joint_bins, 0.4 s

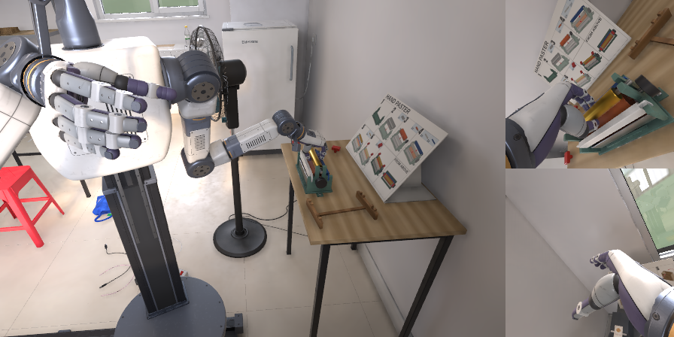R joints 70 13 -50 133 13 -90 125, 473 84 581, 42 88 -22, 91 -38 19, 96, tips 15 -12 123, 21 106 124, 4 106 125, -13 107 122, -28 104 102. L joints -25 -4 90 115 19 -61 -14, -30 668 101, -24 24 -94, -33 -93 -15, 22, tips 15 -27 124, 25 -63 125, 6 -64 125, -10 -42 56, -22 -42 51. Torso joints 751. Camera 798 62 685, -78 32 -53, 40 92 -3

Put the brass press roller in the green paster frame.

128 128 128 128 128 128 128 255 128 128 128 128 128 128 128 128 128 128 128 128 128 128 128 128 128 128 127 128 129 128 71 125 156 138 131 113 133 128 114 133 128 128 128 128 128 128 128
